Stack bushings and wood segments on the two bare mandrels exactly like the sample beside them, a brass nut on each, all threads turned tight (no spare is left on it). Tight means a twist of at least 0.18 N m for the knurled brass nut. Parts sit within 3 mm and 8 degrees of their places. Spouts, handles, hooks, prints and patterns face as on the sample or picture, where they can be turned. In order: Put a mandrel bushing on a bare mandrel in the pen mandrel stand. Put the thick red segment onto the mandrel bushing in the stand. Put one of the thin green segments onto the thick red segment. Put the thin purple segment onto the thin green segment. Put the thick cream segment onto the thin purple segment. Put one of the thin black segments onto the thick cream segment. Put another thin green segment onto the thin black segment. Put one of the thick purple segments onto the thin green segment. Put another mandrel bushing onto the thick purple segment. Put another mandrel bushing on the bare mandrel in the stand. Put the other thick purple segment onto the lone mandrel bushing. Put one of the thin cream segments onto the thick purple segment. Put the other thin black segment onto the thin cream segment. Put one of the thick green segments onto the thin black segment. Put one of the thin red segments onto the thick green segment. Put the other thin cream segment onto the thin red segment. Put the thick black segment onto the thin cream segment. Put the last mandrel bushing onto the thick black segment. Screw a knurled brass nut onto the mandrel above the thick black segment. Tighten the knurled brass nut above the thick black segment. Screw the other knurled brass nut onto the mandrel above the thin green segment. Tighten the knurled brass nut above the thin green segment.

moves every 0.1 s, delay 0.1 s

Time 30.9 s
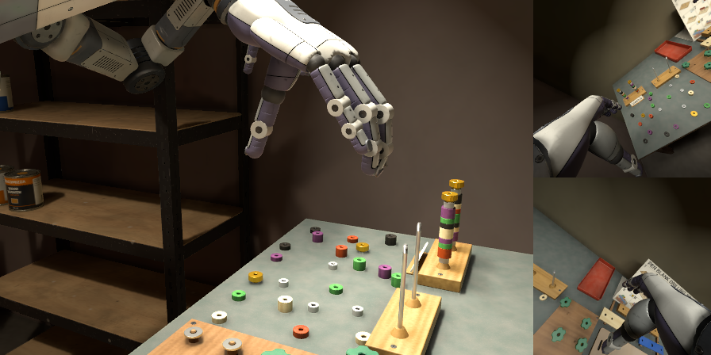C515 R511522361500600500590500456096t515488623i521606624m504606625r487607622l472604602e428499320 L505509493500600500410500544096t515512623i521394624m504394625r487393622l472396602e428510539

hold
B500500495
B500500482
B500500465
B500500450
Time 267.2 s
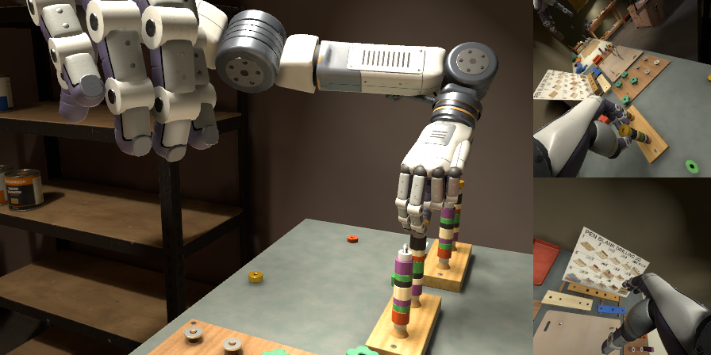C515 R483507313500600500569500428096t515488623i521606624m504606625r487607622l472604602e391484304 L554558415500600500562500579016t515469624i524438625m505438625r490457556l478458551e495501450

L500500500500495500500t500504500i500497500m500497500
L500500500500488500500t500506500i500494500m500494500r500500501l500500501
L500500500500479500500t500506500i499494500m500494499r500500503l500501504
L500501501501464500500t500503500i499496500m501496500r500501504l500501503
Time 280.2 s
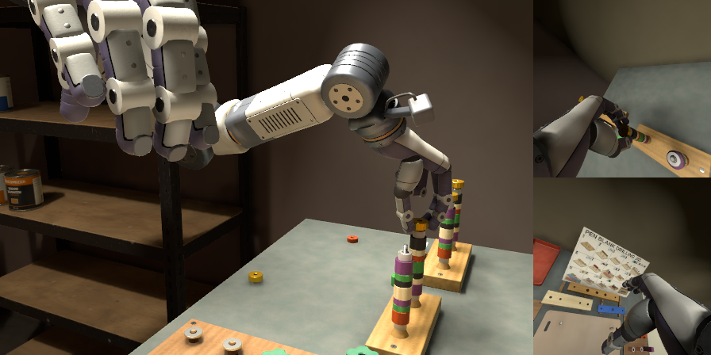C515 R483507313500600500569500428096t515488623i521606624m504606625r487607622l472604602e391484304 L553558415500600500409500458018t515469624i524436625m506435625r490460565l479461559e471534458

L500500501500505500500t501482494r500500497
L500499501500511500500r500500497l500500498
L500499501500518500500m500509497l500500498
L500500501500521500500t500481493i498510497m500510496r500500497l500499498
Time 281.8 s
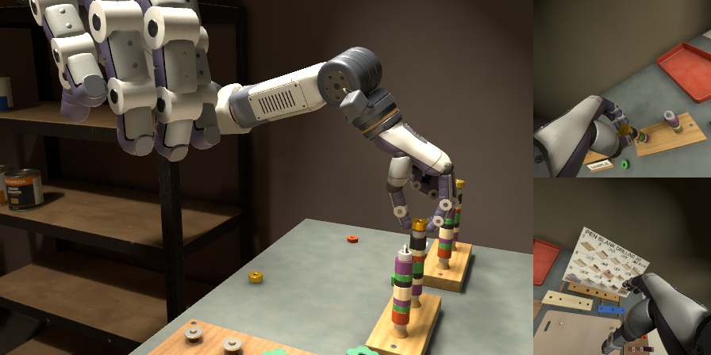C515 R483507314500600500569500428096t515488623i521606624m504606625r487607622l472604602e391484304 L553558415500600500404500528015t520468624i524436625m505439624r490458556l478458551e469528477

Lt491475489
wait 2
Lt495485495i499508498m501506498
Lt499498500i500501500m500501500
Lt500502500i500498500m500499500
L500500499t500504500i500496500m500496500
Lt498507500i499494500m500493500r500501501l500501501
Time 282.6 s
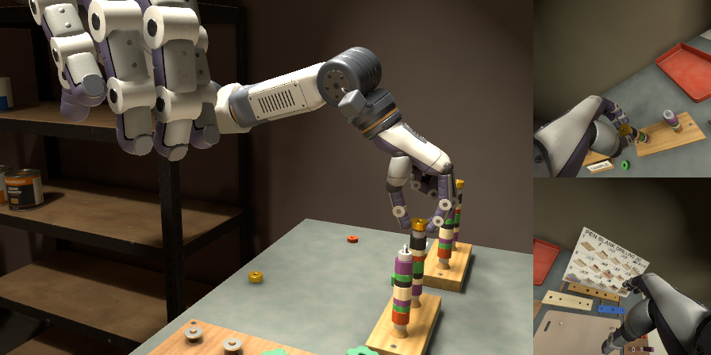C515 R483507314500600500569500428096t515488623i521606624m504606625r487607622l472604602e391484304 L553558415500600500404500529019t520469624i524434626m505437625r490458556l478458551e469527477

Lt496508500m501493500r500503503
Lt496505500i500498500r500502506l500502505
Lm501498500l500501504
Li500501500l501502504
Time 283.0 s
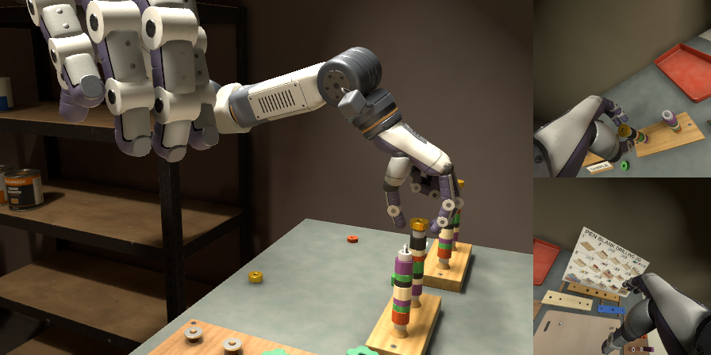C515 R483507313500600500569500428096t515488623i521606624m504606625r487607622l472604602e390484304 L553558415500600500404500529032t517476624i524429626m506429625r490460560l478460554e469527477

Lr500500502l501501504
Lr500500502l501500504
Lt499500501r500500502
Lr500500502
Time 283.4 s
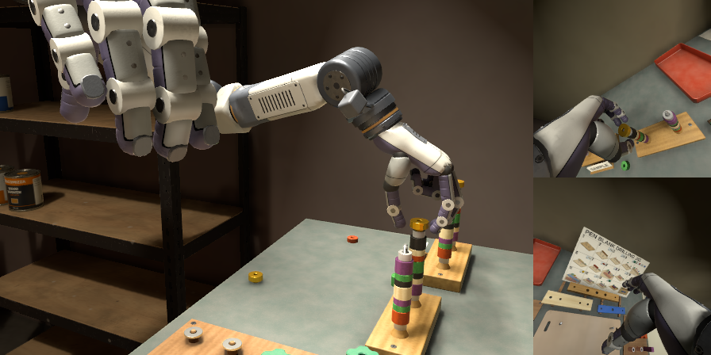C515 R483507313500600500569500428096t515488623i521606624m504606625r487607622l472604602e391484304 L553558415500600500404500529032t516477624i524430626m506429625r490460564l479461559e469527477

L500500500500499500500r500500502
L500500500500492500500
L500500499500483500500
L500500499500472500500
L500500499501465500500
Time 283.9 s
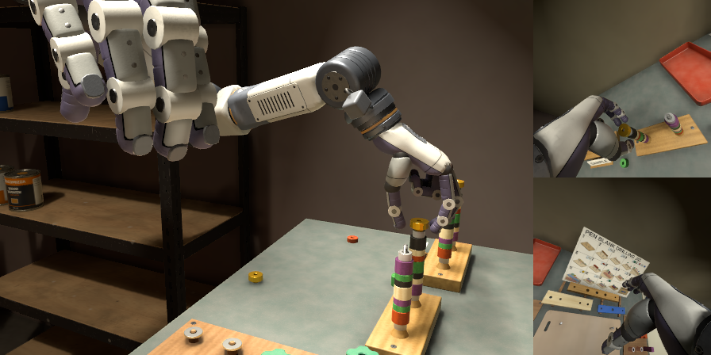C515 R483507314500600500569500428096t515488623i521606624m504606625r487607622l472604602e391484304 L553558415500600499402500519032t515477625i524430626m506429625r490460566l479461560e469529475

L500500499501466500500
L500500499500473500500
L501500500500484500500
L500500501500493500500
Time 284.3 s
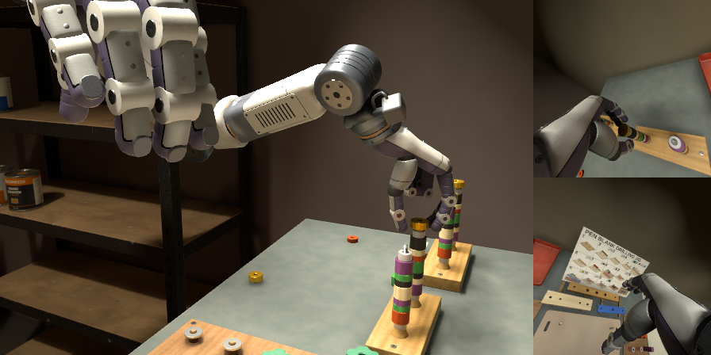C515 R483507313500600500569500428096t515488623i521606624m504606625r487607622l472604602e391484304 L553558415500600499403500477032t515477625i524430626m506429625r490460566l479461560e470533464

L500500501
hold
hold
Lt500489500i500510500m500508501
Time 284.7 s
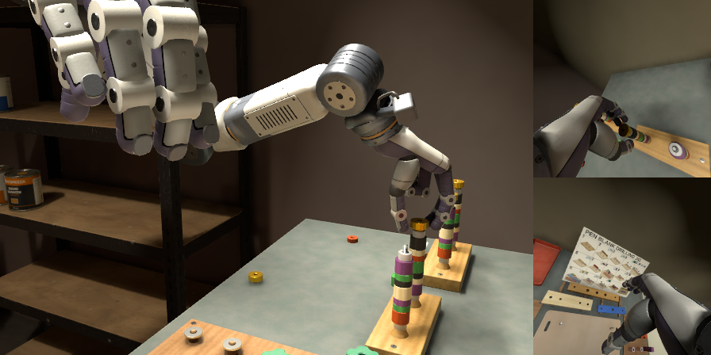C515 R483507314500600500569500428096t515488623i521606624m504606625r487607622l472604602e391484304 L553558415500600499404500471032t515477625i524430626m506429625r490460566l479461560e470533462

L501500499500501500500t500487500i500513500m500511501
L501500500500506500500t500490499m500511500
L501500500500513500500t500497499i500503499m500501499
L500500501500520500500t501486495i498505497m500504497r500500499l500500499
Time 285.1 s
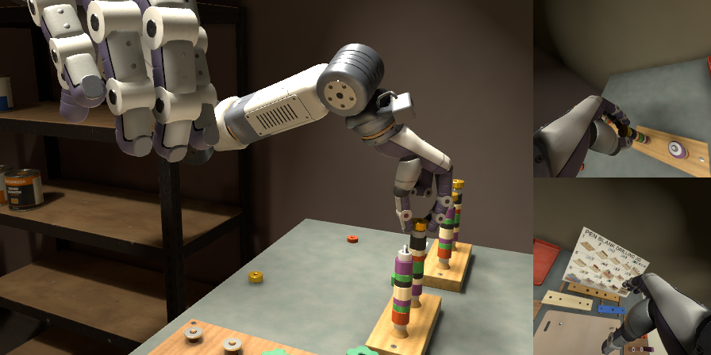C515 R483507313500600500569500428096t515488623i521606624m504606625r487607622l472604602e391484304 L554558415500600500403500476018t515471626i525438627m506437627r490460566l479461560e470533463

L499500501500523500500t502475491i498510496m500508495r500500497l500500497
L500499501500524500500t503469487i497514494m500513494
L501499500500523500500i498516495r500500497
L501499500500522500500t500472488i497516494m500512495r500500497l501499498
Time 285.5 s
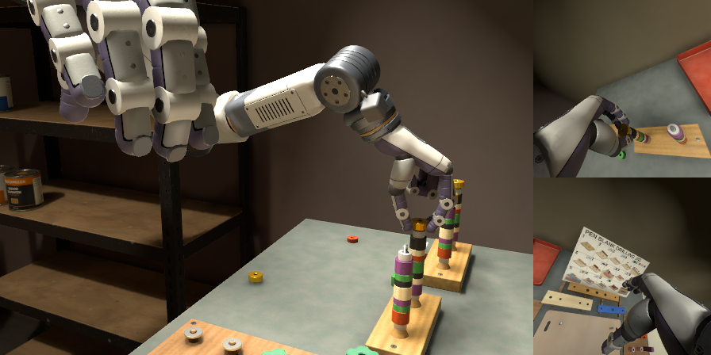C515 R483507313500600500569500428096t515488623i521606624m504606625r487607622l472604602e391484304 L553558415500600500400500506016t518468624i524437626m506437625r490460563l479460557e469531470

L500499500500520500500t498472488l501499498
L500499500500518499500t496472488r500500497l501499498
L500499499499515500500m500510496r500500497l500500498
L501499500499513500500t494473489l500500498
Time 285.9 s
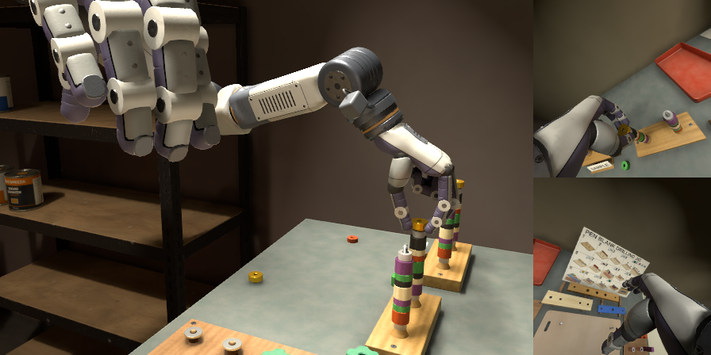C515 R483507313500600500569500428096t515488623i521606624m504606625r487607622l472604602e391484304 L553558415500600500405500532014t521467624i524439625m506437625r490460560l479459555e470528476

L501499502500511500500
L501499502500508500500t494473489i498513496m500512495r500499498l500499498
L501499502500505500500
L501499502500503500500t492473489l500499498
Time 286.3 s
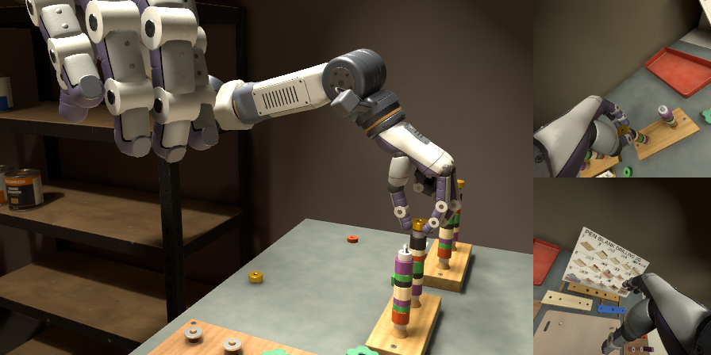C515 R483507313500600500569500428096t515488623i521606624m504606625r487607622l472604602e390484304 L553558415500600500410500544014t521467624i523439625m506437625r490460558l479459552e470526479

Lr499499499
hold
Lt490473488r499498499
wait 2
Lt494486496i499506498m500506498
Lt501500500i500499500m500501500r500501500
Lt500502500i500498500m500498500
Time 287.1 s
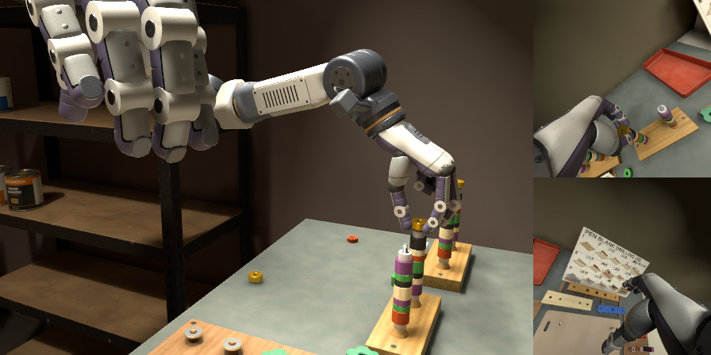C515 R483507313500600500569500428096t515488623i521606624m504606625r487607622l472604602e391484304 L553558415500600499411500546014t520468625i523439626m505437625r490457556l478458551e470526479

Lt500504500i500496500m500496500
Lt497509500i500491500m500491500r500501502l500501501
Lt494509499i500491499r500501506l501503503
Lt494506500i500494500m501497500l501502505
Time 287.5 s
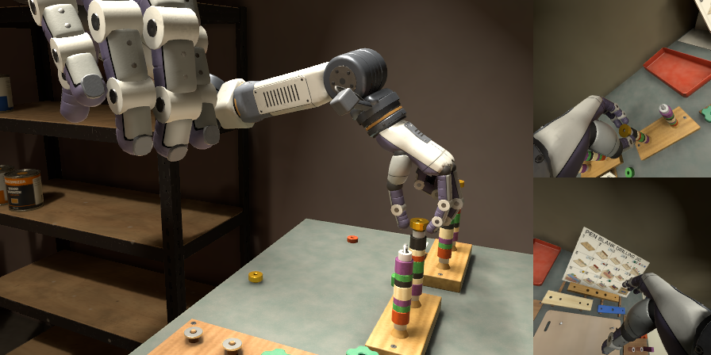C515 R483507314500600500569500428096t515488623i521606624m504606625r487607622l472604602e391484304 L554558415500600500411500546028t521474625i524432626m505431625r490459557l478459551e470525479

Lt496501500i500499500l500501503
Lr500500502l500500502
Lr500500502l500500502
hold
Lr500500502
Lr500500502l501500502
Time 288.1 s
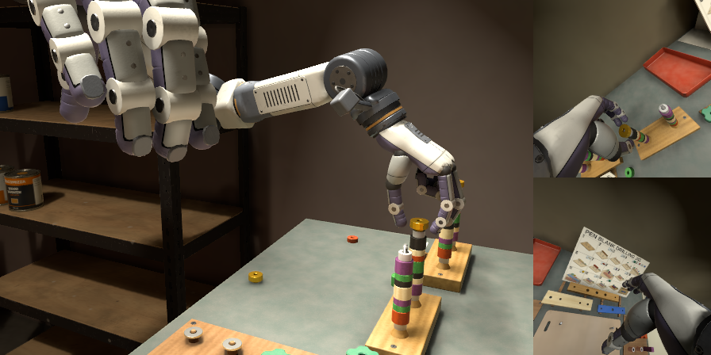C515 R483507313500600500569500428096t515488623i521606624m504606625r487607622l472604602e391484304 L554558415500600500411500546032t516477625i524429626m506430625r490459564l478461557e470525479

L500500500500498500500r500500502
L500500500500490500500
L500500499500480500500l500500501
L500500499500466500500l500500501
L500500499500455500500
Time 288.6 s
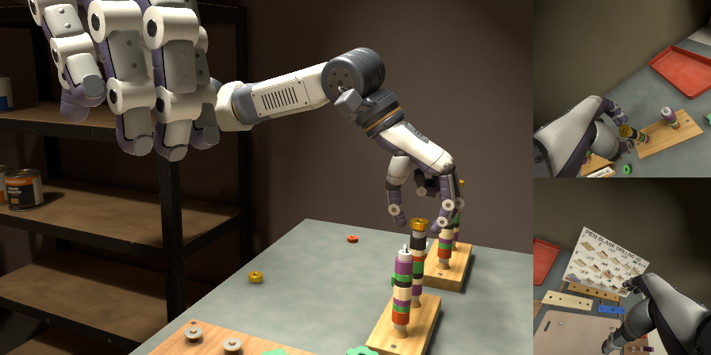C515 R483507314500600500569500428096t515488623i521606624m504606625r487607622l472604602e391484304 L554558415500600500406500534032t516477625i524429626m506430625r490459566l479461559e470527477

L500500499501449500500e503514458
L500500498501449500500
L500500499501459500500
L500500499501472500500
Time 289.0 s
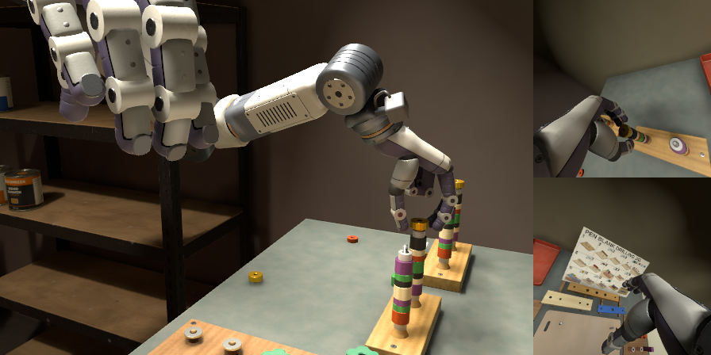C515 R483507313500600500569500428096t515488623i521606624m504606625r487607622l472604602e391484304 L554558415500600499404500471032t516477625i524429626m506430625r490459566l479461559e470533462

L500500500501485500500
hold
hold
hold
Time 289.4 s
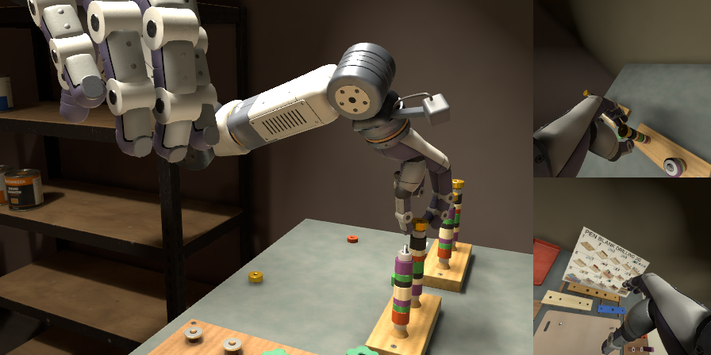C515 R483507313500600500569500428096t515488623i521606624m504606625r487607622l472604602e391484304 L554558415500600500415500447032t516477625i524429626m506430625r490459566l479461559e471533454

hold
L500500501t499487500i500513500m500512500
L500499501500501500500
L500499501500507500500t500488500i500512500m500512500
L500500501500514500500t501489496i499504498m500504497r500500499l500500499
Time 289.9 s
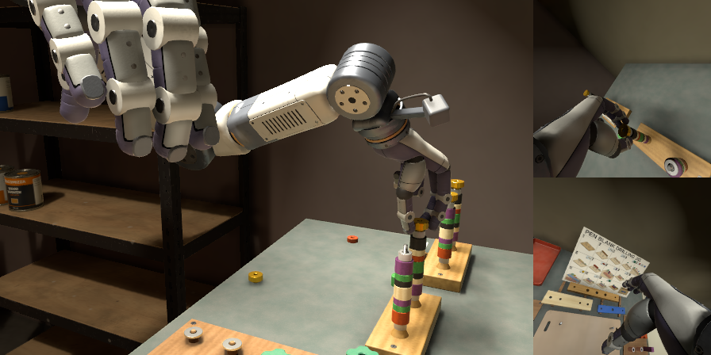C515 R483507313500600500569500428096t515488623i521606624m504606625r487607622l472604602e390484304 L554558415500600500415500447019t515470625i524437626m506436626r490459566l479461559e471533454

L499501501500520500500t503474488i498510494m499510493r500500497l500500498
L499500500500524500500t503467484i497514493m499512492l501500497
L500499500500525500500t502466484i497517493m499514493r500500497
L501498500499524500500t501464482i496520492m500516492r500500497l501499497
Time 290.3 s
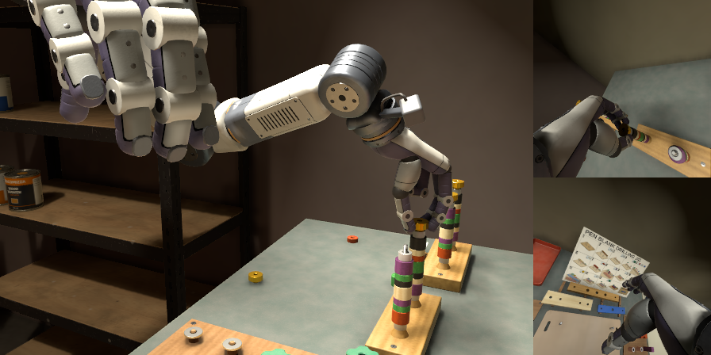C515 R483507313500600500569500428096t515488623i521606624m504606625r487607622l472604602e390484304 L553558415500600500405500469016t518468624i524437625m506438624r490459563l478461558e470533461

L501498501499523500500t499464482m500517492e500492524
L501499501499521500500t498464481r500500497l500499498
L500498501500519500500t496464481r500499497l500500498
L500498501500516500500
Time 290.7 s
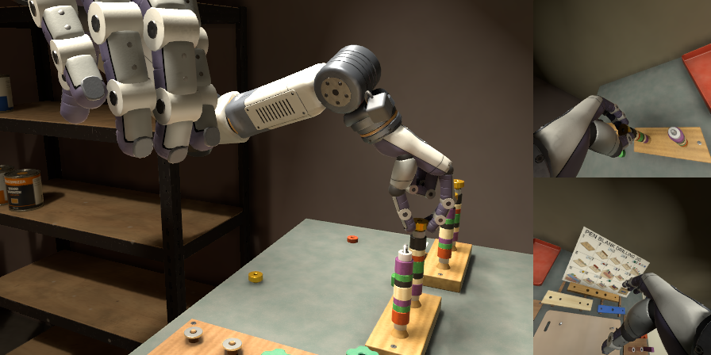C515 R483507313500600500569500428096t515488623i521606624m504606625r487607622l472604602e390484304 L553558415500600500400500500014t522467624i522438625m505438624r490459561l479460555e470531470

L500498501500514500500t493465482i498520492r500499497l500499498
L500498501500511500500
L500498501500508500500t491465482r500499498l500499498
L500498501499506500500t489465481l500499499
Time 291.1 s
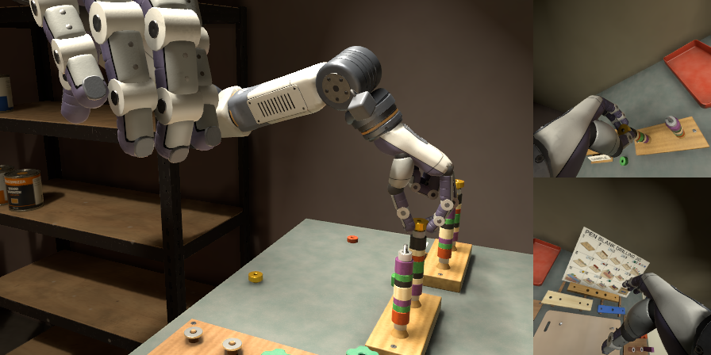C515 R483507313500600500569500428096t515488623i521606624m504606625r487607622l472604602e391484304 L553558415500600500402500519013t524466623i522437625m505439624r490458557l478459552e470529475

hold
Lt488466481r500499499
Lt487466482i498519492
hold
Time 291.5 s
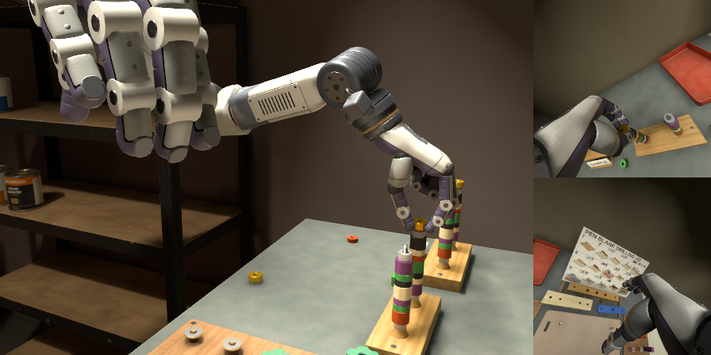C515 R483507313500600500569500428096t515488623i521606624m504606625r487607622l472604602e391484304 L553558415500600499403500524012t524465623i523438625m504439624r490457556l478458551e470528476

hold
Lt493482493i498509497m501508496
Lt501500500i499499500m500501500
Lt500502500i499497500m500498500
Lt499504500i499496500m500496500
